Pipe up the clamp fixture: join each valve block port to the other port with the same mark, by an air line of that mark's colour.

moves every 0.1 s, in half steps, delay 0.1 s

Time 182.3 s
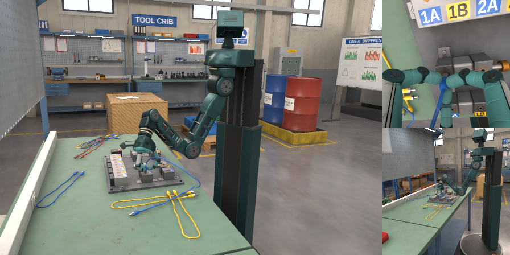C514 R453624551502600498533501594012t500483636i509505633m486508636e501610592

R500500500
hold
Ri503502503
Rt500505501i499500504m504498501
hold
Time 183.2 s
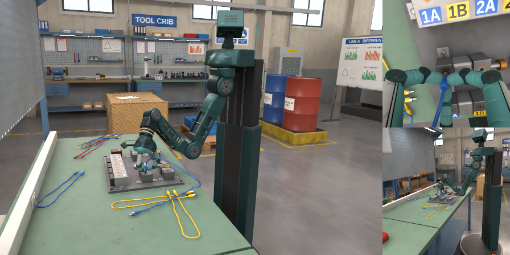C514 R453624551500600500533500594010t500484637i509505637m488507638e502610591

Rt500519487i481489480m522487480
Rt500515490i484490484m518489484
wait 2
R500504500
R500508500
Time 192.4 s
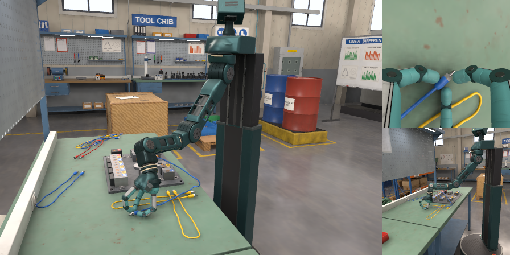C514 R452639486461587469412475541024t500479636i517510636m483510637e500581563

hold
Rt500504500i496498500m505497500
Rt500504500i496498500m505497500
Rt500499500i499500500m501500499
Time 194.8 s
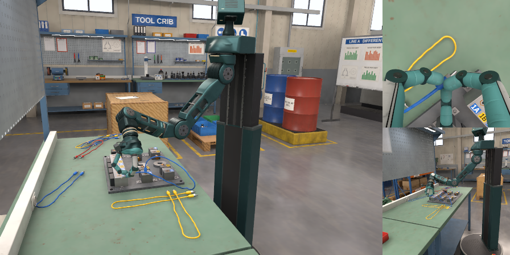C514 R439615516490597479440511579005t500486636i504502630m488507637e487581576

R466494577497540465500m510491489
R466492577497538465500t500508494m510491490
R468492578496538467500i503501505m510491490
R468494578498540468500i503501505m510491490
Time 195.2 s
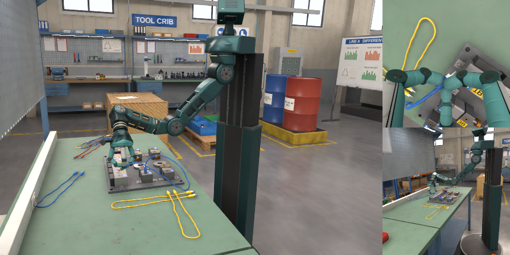C514 R432614533510597477471525592006t500486637i505503630m488507637e480580586

R468496578499540466500i503501504m510491489
R465496579496540467500i502500504m510491490
R464498583495540469500i502500504m510491489
R462502595497538470500t500508493i502500504m510491489
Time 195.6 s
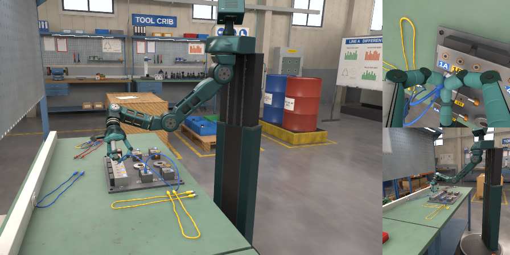C514 R425613550526591469507530595006t500486637i505503631m488507637e475577597

R461506599498534474500i502500504m510491489
R468518578499524483500i502500504m510491489
R479528550499512489500i502500504m510491489
R491520522501504496500i502500504m511490489
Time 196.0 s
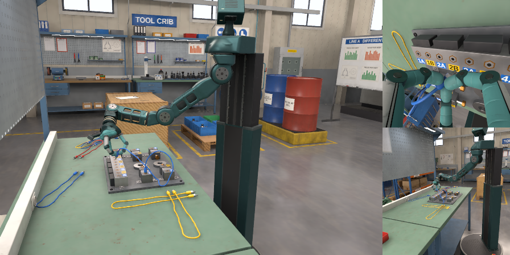C514 R417614569535585459536528589006t500486637i505503631m488507637e469572608

R498508506i502500504m511490488
Ri503500504m511490488
Ri503500505m511490489
Rt500509493i503500505m511490489
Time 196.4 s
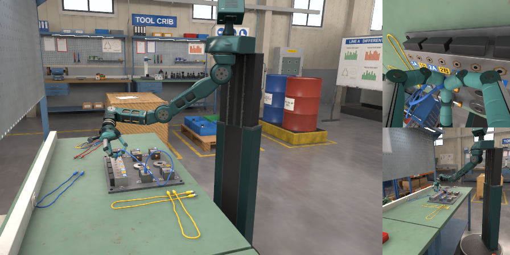C514 R416617572535584459539527588006t500486637i505503631m488507637e468570610

Ri503500505m511490489
Ri503500505m511490488
Ri503500505m511490488
Ri503501505m511490488
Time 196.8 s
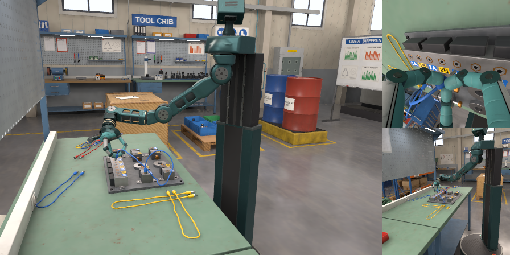C514 R416617572535584459538527588006t500486637i505503631m488507637e468570610

Ri503501505m511490488
Ri504501505m510490488
Ri504501505m510490488
Ri504501505m510490488
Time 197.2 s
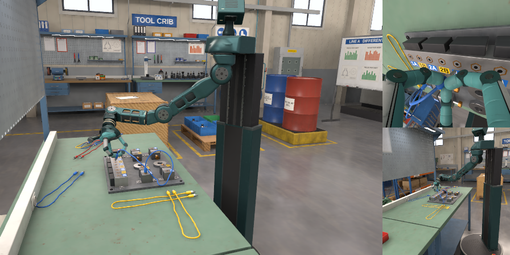C514 R416617572535584459538527588006t500486637i506503631m488507637e468570610

Ri501499503m511490488
Rt500510492i499498501m512490487
Ri498497500m512489487
Ri498497500m512489487
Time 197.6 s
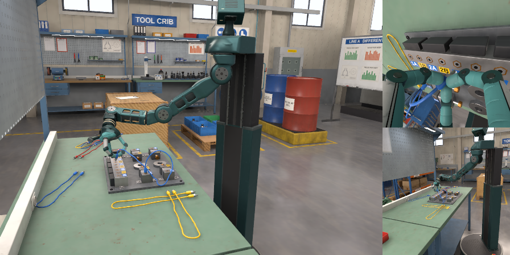C514 R416617572535584459538527588008t500486637i508505633m488507637e468570610

Ri498497501m512489487
Ri499498502m512489487
Ri500498502m512489487
Rt500509492i502499503m512489487
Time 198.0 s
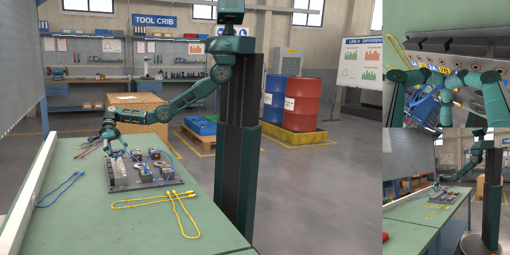C514 R416617572535584459538527588006t500486637i506503631m488507637e468570610

Ri503500504m511490488
Rt500509493i503500505m511490488
Ri503500504m511490488
R501504498i502499504m511490488
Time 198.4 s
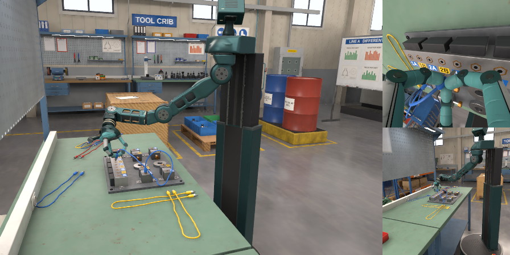C514 R416617572535584459538527588007t500486637i506504631m488507637e468570610

R504516493502500494500i501499503m511490488
R507524492505500491500i501498503m511490488
R504520495i501498503m511490488
R503514499i501498503m511490488
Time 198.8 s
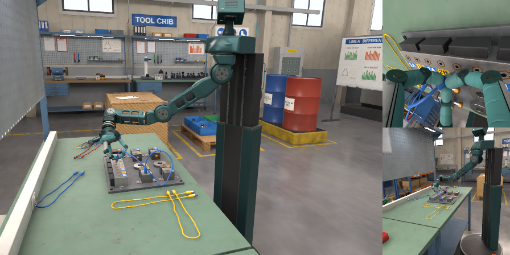C514 R417620571538584461539524589007t500486637i507504632m488507637e467569609

R502510501i501498503m511490488
R499510502i501498503m511490488
Ri501499503m511490488
Ri502499503m511489487
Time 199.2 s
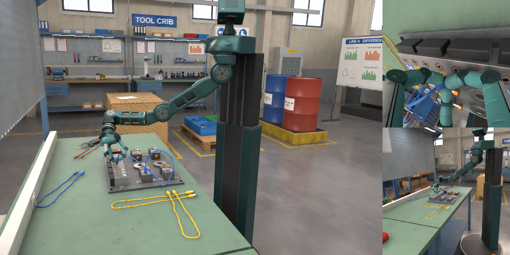C514 R417622571538584461539523589007t500486637i506504632m488507637e467568609

Ri502499504m511489488
Rt500510492i502499504m512489487
Ri502499504m512489487
Ri502499504m512489487
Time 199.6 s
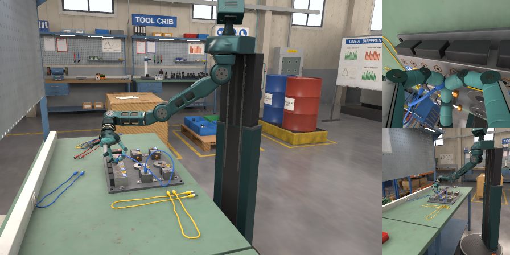C514 R416623571538584461539523589007t500486637i506503631m488507637e467568609

R499500502502500501500i502499504m512489487
R496498505505500504500i502499504m512489487
R494498506508500507500i502499504m511489487
R494500506508500507500i502499503m511489487
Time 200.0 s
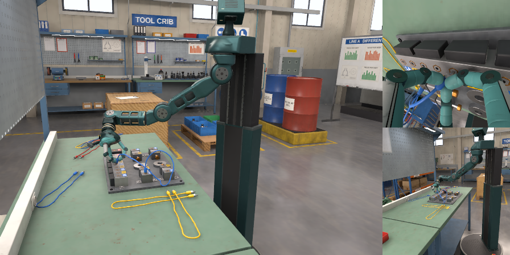C514 R416622571537585463539522589007t500486637i506504632m488507637e467569609

R493500508508500507500i501498502m511489487
R493500508508500507500i500498502m511489488
R493502508510500508500i499497500m511489488
R495504509508500509500i499497499m512489488
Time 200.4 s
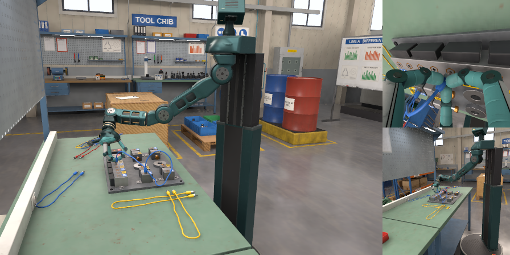C514 R415622572533589468538519591008t500486636i508504634m488507637e469571608

R497506508499500510500t500509493i499497498m511489489
R499508504i499497498m511490489
R498508499507500492500i499497499m511489489
R497508497513500487500i499497499m512489489
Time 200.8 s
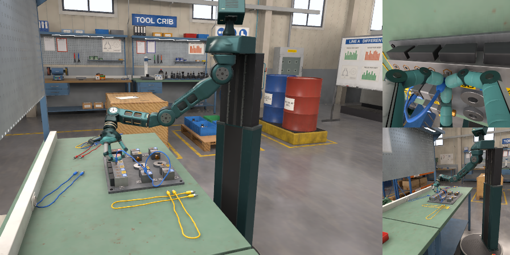C514 R415623573527591469537520591008t500486636i507504634m488507636e471574608

R496506501503500497500t500510493i499497499m511489489
R498504506494500506500i499497498m511489489
Ri499496498m511489489
R499504502500500500500i498496498m511489489
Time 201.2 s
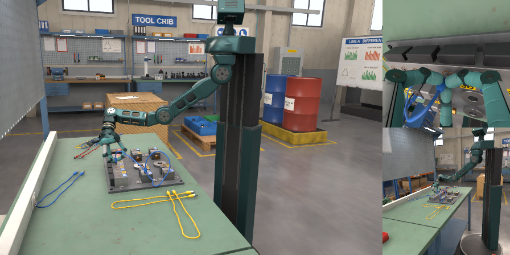C514 R414623573530591471537517591008t500486636i507504634m488507636e470572607

Ri499496498m511489489
Ri499496498m511489489
Ri499496498m511489489
Ri498496498m511489489
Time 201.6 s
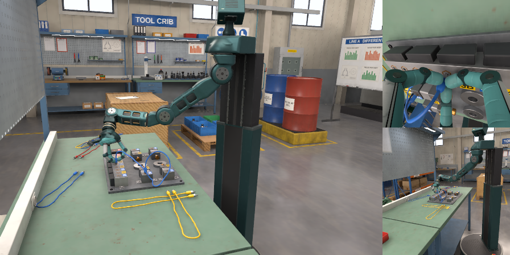C514 R414624573530591471537517591007t500486636i506504633m488507636e469572607

R499504502499500504500t500512492i496495496m513488488
R499506502495500509500i496495495m513488487
R499506502494500506500i496494496m513488488
R498508499504500495500i496495496m513488488
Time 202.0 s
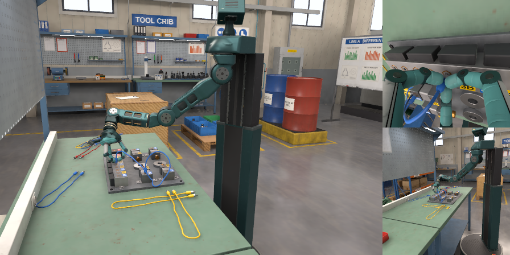C514 R415624573527591469536520591007t500486636i506504633m488507636e471574608

R499510497509500490500i496495496m513488487
R500512500500500500500i496495496m513488487
R501512504493500508500t500512491i496495496m513488487
R501512504497500503500t500512492i496495497m514488488
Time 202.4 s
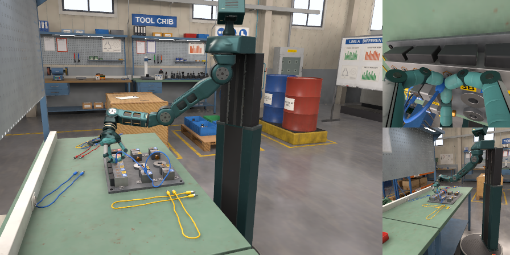C514 R415624573528591470536519591007t500486636i506503632m488507636e470573607

R499510502503500497500i496494497m514488488
R497506501i496494497m514488488
R497502501i496494496m514488487
Ri496494496m514488487
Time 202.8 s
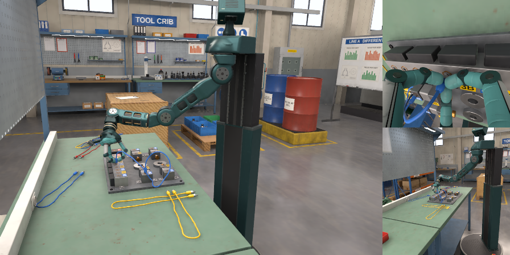C514 R415624573528591470536519591007t500486636i506504632m488507636e471573608

Ri496494496m513488488
Rt500511492i496494496m513488488
Ri496495496m513488488
R500500500i496495496m513488488
Ri496494496m513488488
Ri496494496m512488488
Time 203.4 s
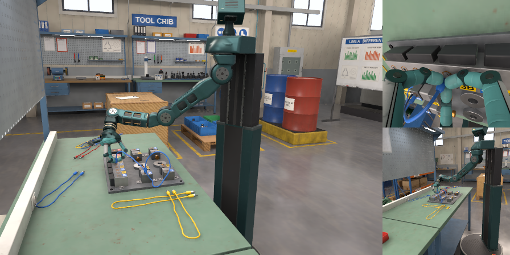C514 R415624573528591470536519591007t500486636i506504632m488507636e471574608

Ri496494496m512488488
Ri496494496m512488488
Ri496494496m512488488
Ri496494496m512488488
Ri496494496m512488489
Rt500509494i497495497m511491491
Rt500504498i499498499m504496497
Rt500499500i501500500m499500500
Ri501501500
Rt500498500i502501500m498501500
Rt500498500i502501500
R501500498502500501500
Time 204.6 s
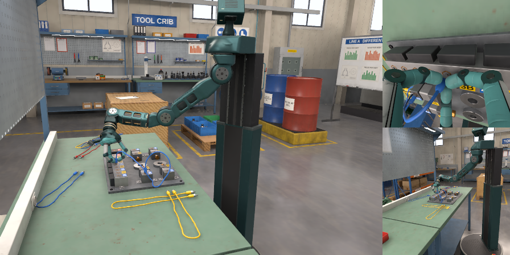C514 R414624573528591470536519591010t500484636i507504632m486508636e471574608

R501498496510500509500
R501496496519500519500
R503496497525500525500t500501500
R504496495527500526500
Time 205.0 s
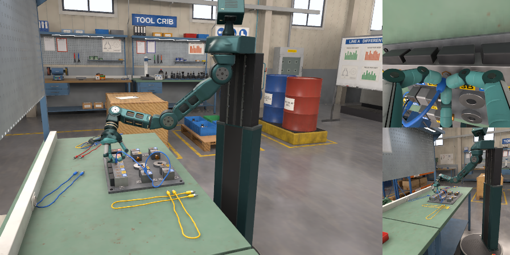C514 R414623573519596479535513593012t500483636i508505632m485508637e474577606

R504496495528500524500
R503496497526500523500i503502502
R503498499518500514500i504502502
R501500498507500504500
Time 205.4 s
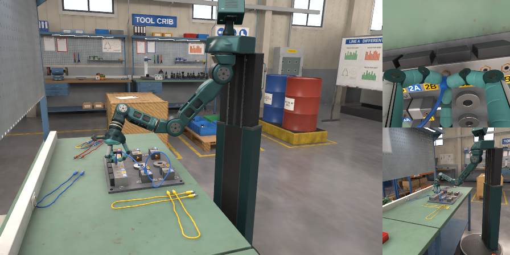C514 R415623573501600498534501594013t500484636i510506633m485508637e482584601

Ri502501502
Ri502501502
Rt500503500i500500502m502499500
Rt500505500i497498501m504497500
Rt500505500
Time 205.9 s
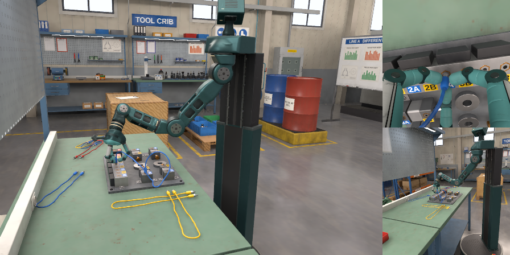C514 R415623573500600500534500594015t500484637i513507636m486508637e483585600

Rt500499500i496498501m500500499
Ri496498500m500500499
Rt500504497i496498497m506497496
Rt500513492i488493489m515491489
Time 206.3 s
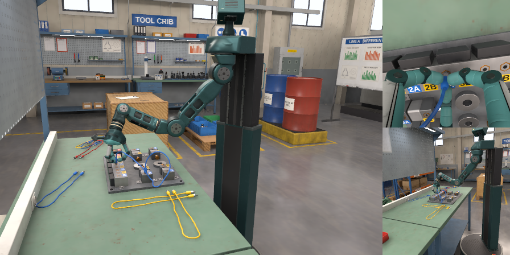C514 R415623573500600500534500594011t500485637i509505637m487508637e483585600

Rt500516489i484491484m520488484
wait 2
Rm518489484
R502506501m518489484
R502512501
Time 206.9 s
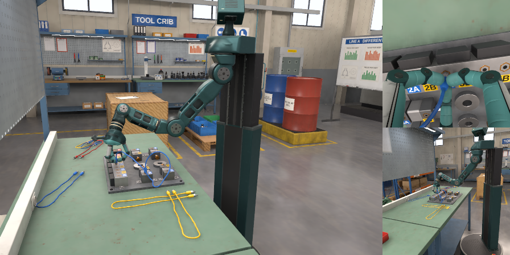C514 R414623573500600500534500594007t500487636i508505636m488507636e483585600

R504518501501500498500t500515489i483490483m519488483
R504524501501500496500t500517487i481489480m521487480
R504528499502500494500t500519485i479488478m523486478
R504532499i478487478m524485477
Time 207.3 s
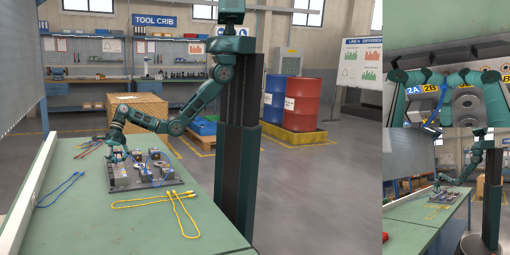C514 R415623573500600499534501594008t500487636i509505635m488507636e483585600

R506538500502500494500m525486476
R508536501t500519485
R508536501502500494500
R508534501
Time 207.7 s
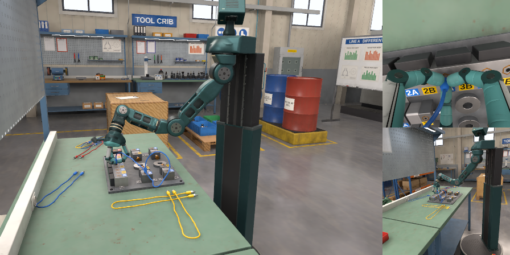C514 R414625573501600499534500594008t500488635i509505635m488507636e482584600

R506522500501500498500
R504508499502500501500
R504506499502498501500
R504506499
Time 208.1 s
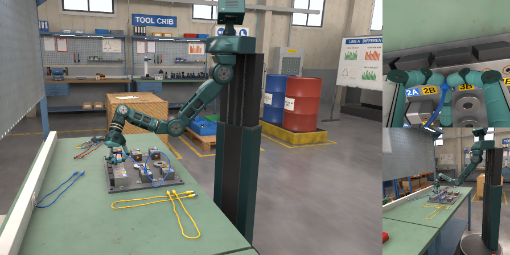C514 R414625573501600499534500594008t500488636i509505635m488507636e482585600

R504506499500500500500
hold
R500500500
hold
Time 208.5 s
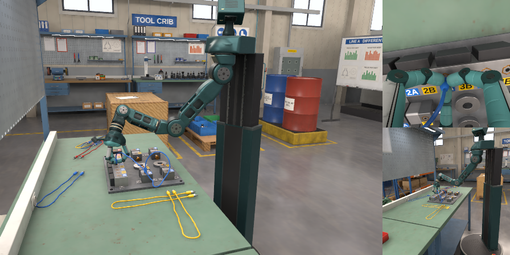C514 R414625573500600499534501594008t500488636i509505635m488507636e483585600

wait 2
Rt500517486i479488479m523487478
Rt500508495i489494492m512493492
Rt500499500i499500500m501500500
Ri501500500m499500500
Rt500498500i502501500m499501500
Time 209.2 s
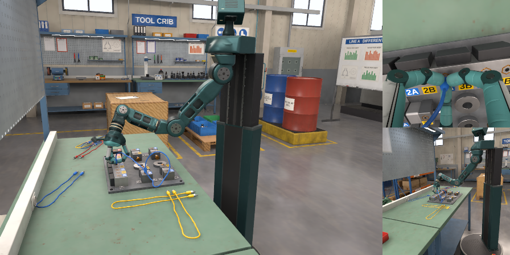C514 R414624573501600499533500594008t500487636i509505636m488507637e482585600

Rt500498500i502501500m498501500
Rt500496500i504502500m497502500
Rt500491500i509505500m492504499
Rt500494500m495503500
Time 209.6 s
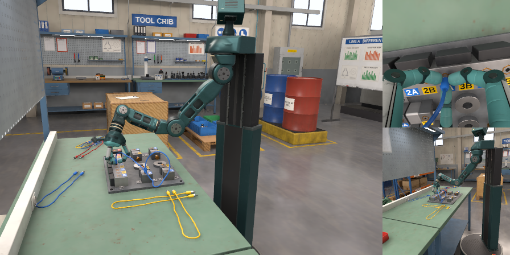C514 R414625573501600500533500594016t500483636i512507636m485509637e483585600

hold
hold
hold
R500498500
R500486500e500488500
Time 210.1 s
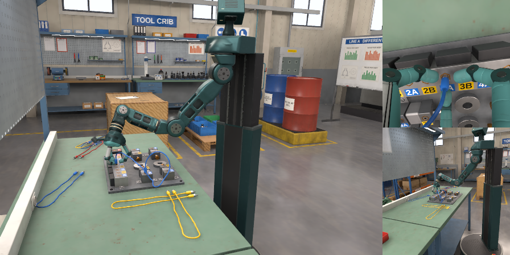C514 R414625573501600500533500594028t500478636i519511636m481511637e483585600

R500470500e500470500
R500456500e500458500
R500452500e500458500
R500454500e500460500
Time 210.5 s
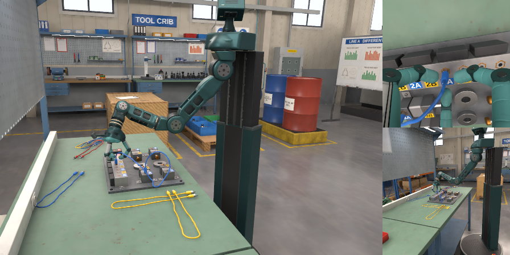C514 R414619573501600500533500594028t500478636i519511636m481511637e482579600

R501464498e502462501
R501482498e504472501
hold
hold
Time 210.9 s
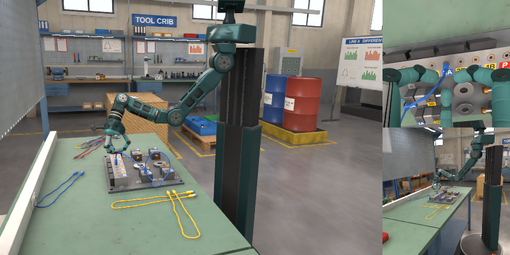C514 R414611573501600499534500594028t500478636i519511636m481511637e482571600

hold
hold
R501494498500498500500
R504470487499490502500
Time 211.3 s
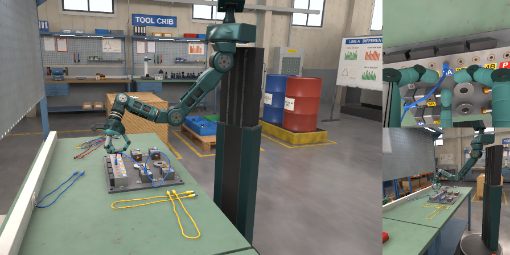C514 R414611573501600500533500594028t500478636i519511636m481511637e483571600

R511446468499480502500
R527432444500470500500
R545432422500464500500
R564452409500462500500
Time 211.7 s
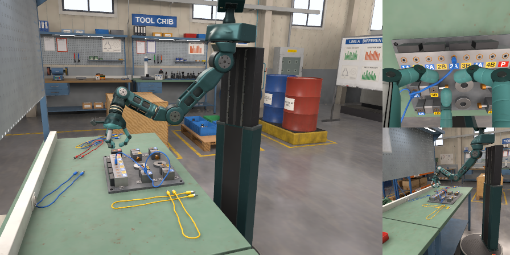C514 R417601566500600499520501598028t500478636i519511636m481511637e481569596

R575476407500462500500
R581492409500462500500
R586502411498464499500
R593512417499464497500
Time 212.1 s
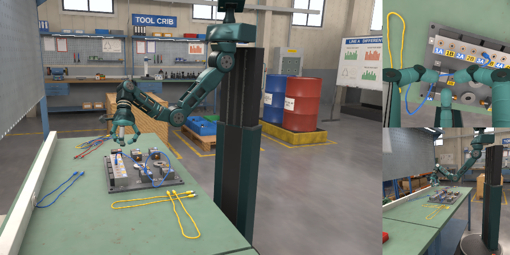C514 R433594546499600499490501600028t500478636i519511636m481511637e485570586

R594520426501462498500
R599532436500460500500
R603544450498460499500
R603558469501462498500
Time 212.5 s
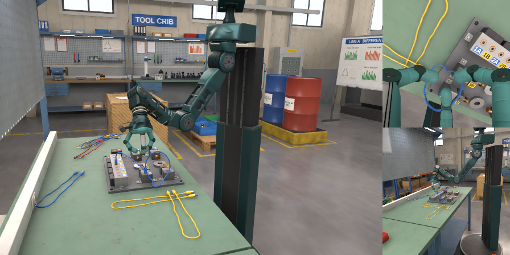C514 R454599530499600499462500593028t500478636i519511636m481511637e495574579

R597570488501462498500
R578584511500462500500
R560594528500464500500
R536582533501472498500
